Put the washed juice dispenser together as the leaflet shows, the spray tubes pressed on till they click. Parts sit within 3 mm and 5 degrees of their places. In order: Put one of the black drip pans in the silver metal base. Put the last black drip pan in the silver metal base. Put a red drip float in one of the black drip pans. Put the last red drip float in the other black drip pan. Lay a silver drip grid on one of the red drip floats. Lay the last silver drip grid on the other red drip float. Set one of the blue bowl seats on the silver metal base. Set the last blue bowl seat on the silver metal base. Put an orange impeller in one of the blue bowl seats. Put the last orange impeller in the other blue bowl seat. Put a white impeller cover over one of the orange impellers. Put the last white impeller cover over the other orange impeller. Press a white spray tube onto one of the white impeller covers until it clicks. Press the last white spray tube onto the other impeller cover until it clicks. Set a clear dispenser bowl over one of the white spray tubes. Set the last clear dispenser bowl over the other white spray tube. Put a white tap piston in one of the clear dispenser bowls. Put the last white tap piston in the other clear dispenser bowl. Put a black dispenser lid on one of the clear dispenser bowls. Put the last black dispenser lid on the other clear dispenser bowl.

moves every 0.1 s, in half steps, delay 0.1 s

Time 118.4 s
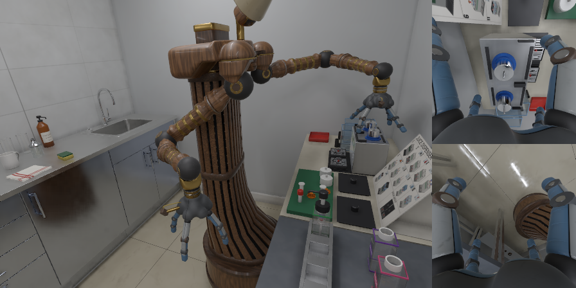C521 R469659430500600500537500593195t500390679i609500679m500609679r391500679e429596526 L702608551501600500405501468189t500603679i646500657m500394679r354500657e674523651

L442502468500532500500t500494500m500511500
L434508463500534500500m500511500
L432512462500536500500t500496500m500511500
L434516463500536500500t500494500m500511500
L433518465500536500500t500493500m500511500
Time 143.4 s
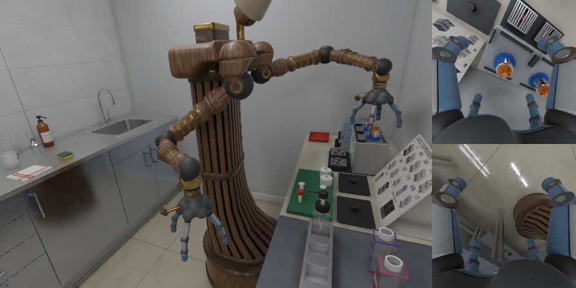C521 R469659430500600500537500593195t500390679i609500679m500609679r391500679e429595526 L699603551502600499425502567178t500598679i599500679m500400679r400500679e673516651

L417516483500514500500t500495500i489500500m500512500r511500500
L415522482501516503500t500495500i488500500m500512500r512500500
L415524482501516503500t500494500i488500500m500512500r512500500
L421524483499514502500t500493500i488500500m500512500r512500500
L437520488499510502500t500492500i488500500m500512500r512500500
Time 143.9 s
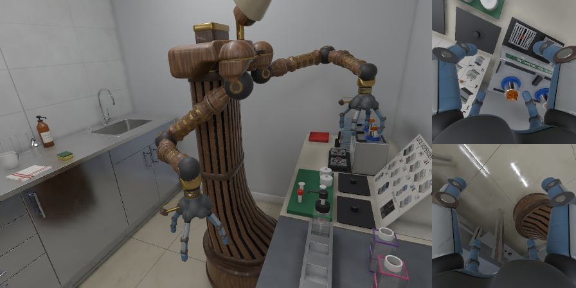C521 R469659430500600500537500593195t500390679i609500679m500609679r391500679e429595526 L678608546501600500435501576155t500590679i583500679m500416679r416500679e674517648

L454514491500508500500t500491500i488500500m500512500r512500500
L459512494500508500500t500491500i488500500m500512500r512500500
L453516493501508503500t500491500i488500500m500512500r512500500
L440526488501510503500t500491500i488500500m500512500r512500500
L426534484500514500500t500490500i488500500m500512500r512500500
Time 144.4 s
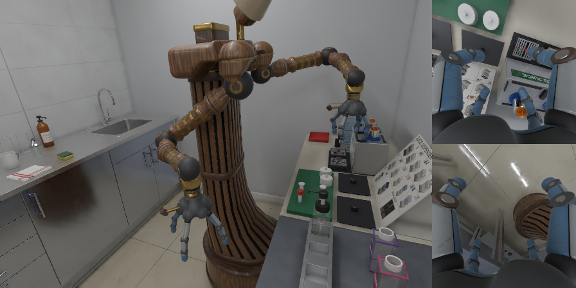C521 R469659430500600500537500593195t500390679i609500679m500609679r391500679e429595526 L662614542501600500442501582120t500575679i564500679m500436679r436500679e675521642

L421542483500516500500t500489500i488500500m500512500r512500500
L425548486500516500500t500488500i488500500m500512500r512500500
L431558487500516500500t500488500i495500500m500505500r505500500
L437564488499516502500t500488500i495500500m500505500r505500500
L451572492499514502500t500488500i497500500m500504500r504500500e504556465
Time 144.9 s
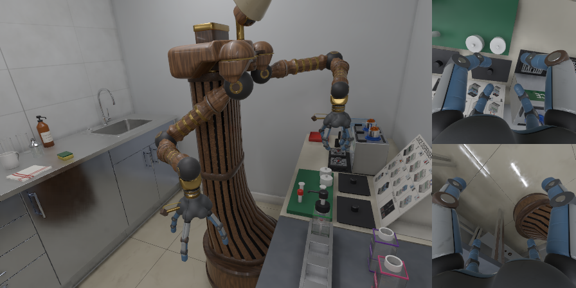C521 R469659430500600500537500593195t500390679i609500679m500609679r391500679e429595526 L642628537501600500456500590088t500558679i549500679m500451679r450500679e677530629

L464576495499514502500t500499499i496500499m500503499r504500499e500560469
L478568498500512500500t500497499i491500498m500509498r509500498
L490556501500510500500t500496500i499500500m500501500r501500500
L495540501t500497500i498500500m500501500r502500500
L496524502t500495499i495500499m500505499r505500499
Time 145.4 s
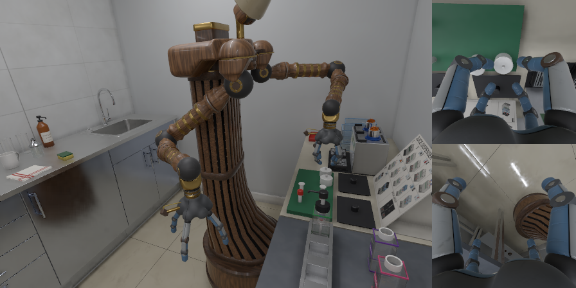C521 R469659430500600500537500593195t500390679i609500679m500609679r391500679e429595526 L635646536500600501466499594073t500550678i542500678m500457678r458500678e677540624

L499514502498500499500t500498501i502500501m500498501r498500501
L501508503t500498500i499500500m500502500r501500500
Lt500500501i505500501m500496501r495500501
hold
hold
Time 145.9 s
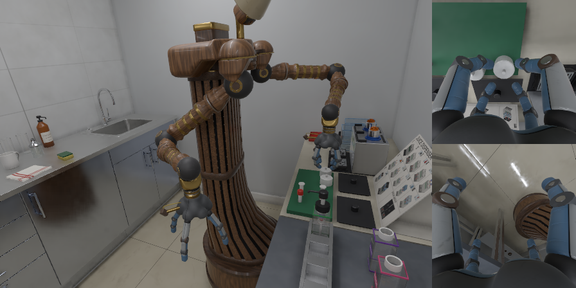C521 R469659430500600500537500593195t500390679i609500679m500609679r391500679e429595526 L635650536500600500467500594070t500546679i544500679m500457678r456500679e677543623

L499514502
L499530502
L498540503
L498542503t500497500i497500500m500502500r503500500
L498534503t500491500i492500500m500508500r508500500
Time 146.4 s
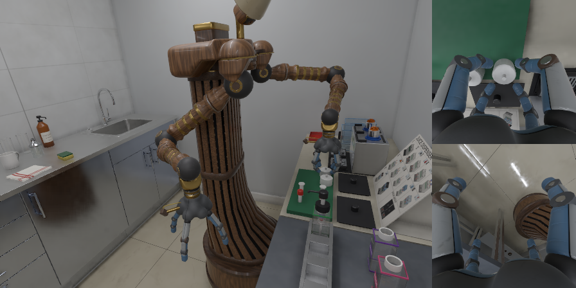C521 R469659430500600500537500593195t500390679i609500679m500609679r391500679e429595526 L635658536500600500466500594071t500546679i545500679m500455679r455500679e677548622

L499520502t500498500i498500500m500501500r502500500
L499508502t500494498i491500497m500509497r509500497
Lt500496500i496500500m500503500r504500500
hold
Lt500497501i503500502m500496502r497500502
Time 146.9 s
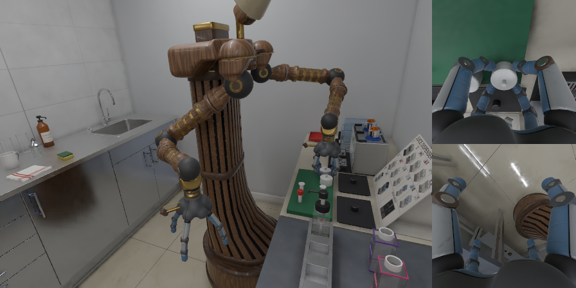C521 R469659430500600500537500593195t500390679i609500679m500609679r391500679e429595526 L635661536500600500466500594056t500537679i538500679m500462678r462500679e676549622

Lt500498498i495500498m500504498r505500498
Lt500493496i488500495m500512495r512500495
Lt500488494i480500491m500520491r520500491
Li482500492m500518493r518500492
hold
hold
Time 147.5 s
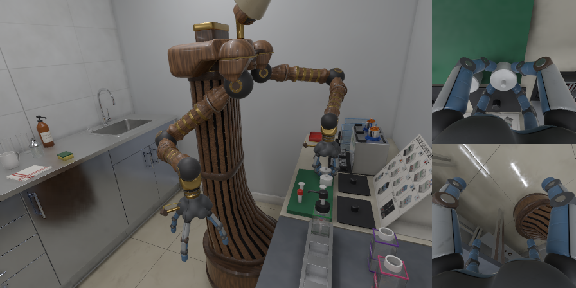C521 R469659430500600500537500593195t500390679i609500679m500609679r391500679e429595526 L635661536500600500466500594052t500535677i536500678m500464677r464500677e676549622

L499488502
L501476503
L504454505500496500500e503476514
L507434509500492500500e505466524
L521418515500490500500
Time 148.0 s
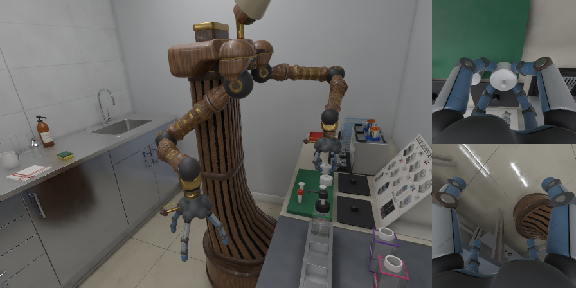C521 R469659430500600500537500593195t500390679i609500679m500609679r391500679e429595526 L635654536500600500464500593052t500535677i536500678m500464677r464500677e677546623

L537410524500488500500
L551412532500486500500
L561420539502488501500
L569430544502488501500
L573438546500486500500e486460575
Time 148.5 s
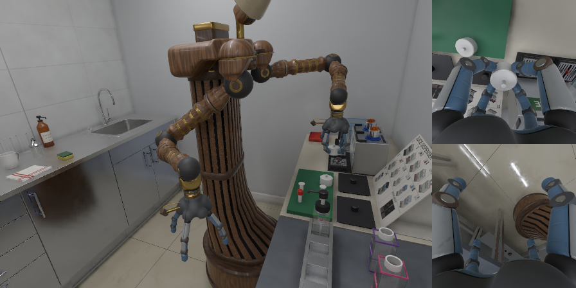C521 R469659430500600500537500593195t500390679i609500679m500609679r391500679e429595526 L649630544500600500454500589052t500535677i536500678m501464677r464500677e677529637

L578444549500486500500
L581448551500488500500
L581452551500488500500
L581454551502486501500
L581454551500486500500
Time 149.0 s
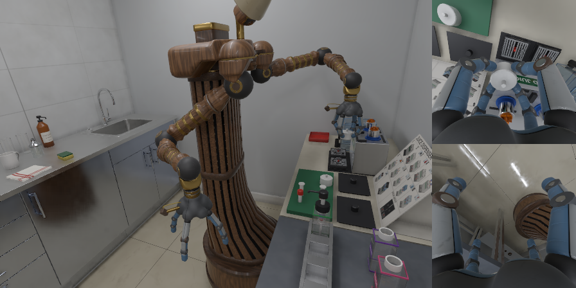C521 R469659430500600500537500593195t500390679i609500679m500609679r391500679e429595526 L671616558500600500443500582052t500535677i536500678m501464677r464500677e672519657

L581454551501488498500
L581454551501488498500
L582454549501488498500t500490496r517501493
L582456549501488498500
L583460552500486500500
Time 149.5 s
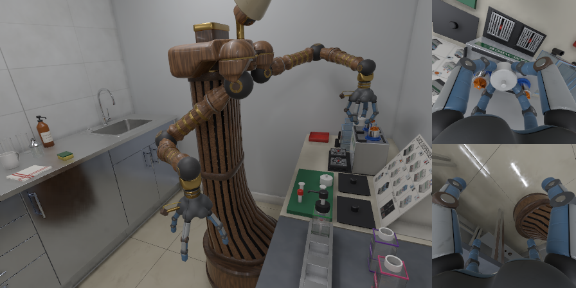C521 R469659430500600500537500593195t500390679i609500679m500609679r391500679e429595526 L697602573500600500432500574052t500535677i536501678m500464677r465501677e665512670

L585466553500486500500
L581474551501488498500
L568496543501490498500
L547520530501490498500
L524532514
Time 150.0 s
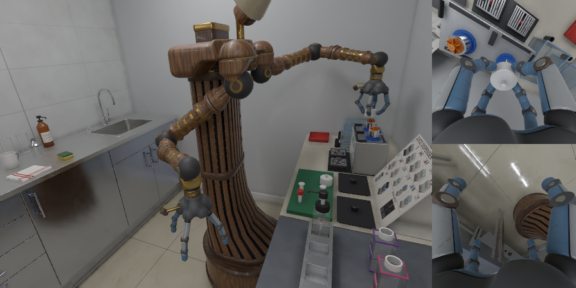C521 R469659430500600500537500593195t500390679i609500679m500609679r391500679e429595526 L717599585499600500424499566052t500535677i536501678m500464677r464501677e664513673

L505532503
L497522501
L496510500
L496504500
L497500501
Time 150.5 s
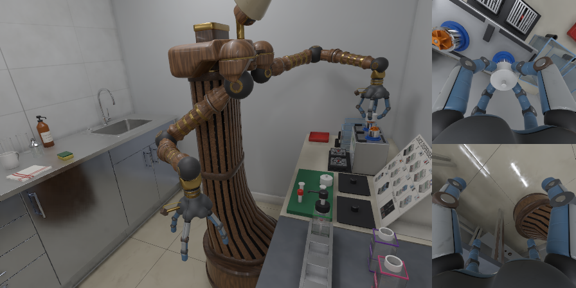C521 R469659430500600500537500593195t500390679i609500679m500609679r391500679e429595526 L718604586500600500424500565052t500535677i536501678m500464677r464501677e664515673

hold
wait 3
L497498498
hold
hold
hold
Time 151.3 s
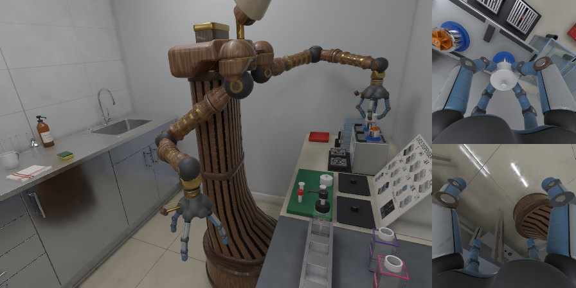C521 R469659430500600500537500593195t500390679i609500679m500609679r391500679e429595526 L718605585500600500424500565052t500535677i536501678m500464677r464501677e665515673

L497504501m499516494r517501493
L499512502
L499516502
L498514499
L498512499
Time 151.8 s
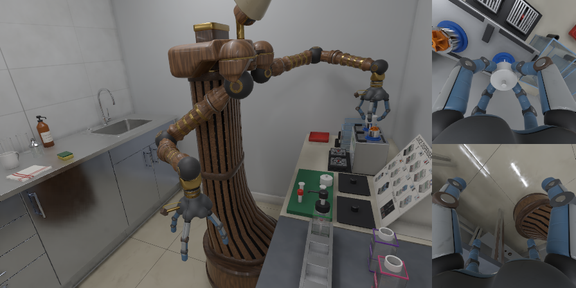C521 R469659430500600500537500593195t500390679i609500679m500609679r391500679e429595526 L718607586500600500424500565052t500535677i536501678m500464677r464501678e665517673

L497512501
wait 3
Lt500492497i487500495m500512495r513501495
Lt500497499i496500499m500504499r504500499
Lt500501500i501500500m500499500r499500500
Lt500501500i501500500m500499500r499500500
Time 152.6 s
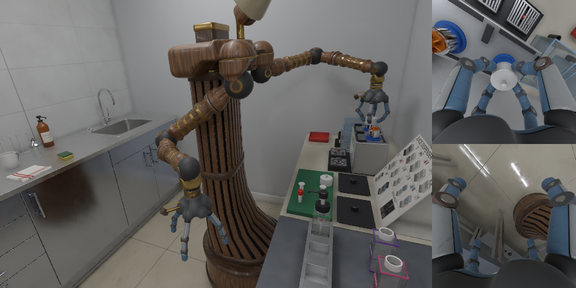C521 R469659430500600500537500593195t500390679i609500679m500609679r391500679e429595526 L718610585500600500424500565053t500536678i536501678m500463678r464501678e665518672

Lt500502500i502500500m500498500r498500500
Lt500502500i502500500m500498500r498500500
hold
Lt500502500r498500500
L497496501t500503500i503500500m500497500r497499500
L497482501t500504501i504500501m500497501r496499501
L497468501t500504501i504499501m500496501r496499501
L497462501t500504501i504499501m500496501r496500501
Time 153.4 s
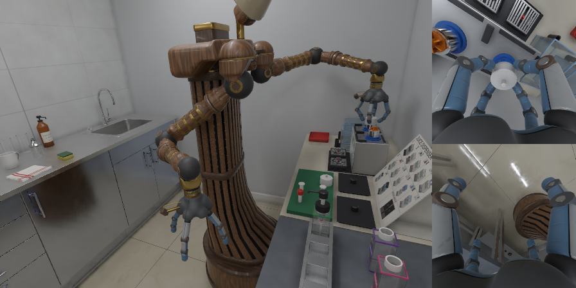C521 R469659430500600500537500593195t500390679i609500679m500609679r391500679e429595526 L718608586500600500424500565063t500541678i541501678m500459678r459500678e665517673

L497460498t500503500r497500500
L487450490
L472446481i502500500
L448462462m500499500
L427484447
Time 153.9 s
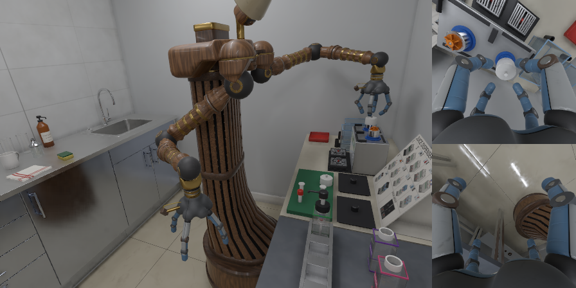C521 R469659430500600500537500593195t500390679i609500679m500609679r391500679e429595526 L715596583500600500424500565071t500545679i545500679m500455679r455500679e664510672

L417506439
L418520438
L420528439
L421532441
L418536442
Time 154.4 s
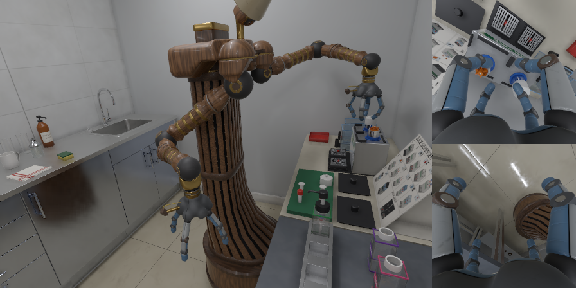C521 R469659430500600500537500593195t500390679i609500679m500609679r391500679e429595526 L694598567501600500424500565071t500545679i546500679m500454679r455500679e667509665

L418536442
L420536443
L422536444
L423536442
L421536441
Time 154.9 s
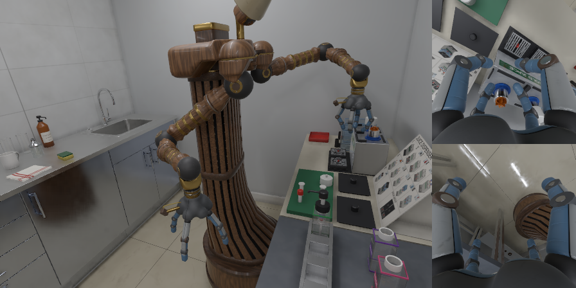C521 R469659430500600500537500593195t500390679i609500679m500609679r391500679e429595526 L672609550500600500424500565072t500545679i546500679m500454679r455500679e672513651

L420536443
L420536443
L422538444
L423540445
L425546446
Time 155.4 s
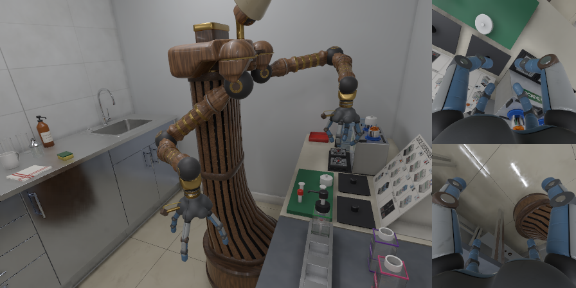C521 R469659430500600500537500593195t500390679i609500679m500609679r391500679e429595526 L648621532500600501424500565072t500545679i546500679m500454679r455500679e677521624

L426552449
L433558453
L439566457
L456570469
L471568483
